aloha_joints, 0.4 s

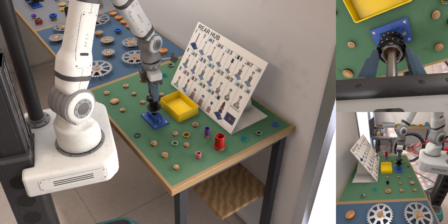R joints -32 16 137 0 27 28, 357 183 127, 0 0 -100, 6 -100 0, 47. Torso joints 536. Camera 106 -1068 1023, 19 77 -61, 97 -26 -3
[-0.554, 0.273, 2.390, -0.003, 0.478, 0.497, 0.43, 0.536]

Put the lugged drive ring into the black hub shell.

[-0.564, 0.225, 2.400, -0.003, 0.514, 0.506, 0.43, 0.536]
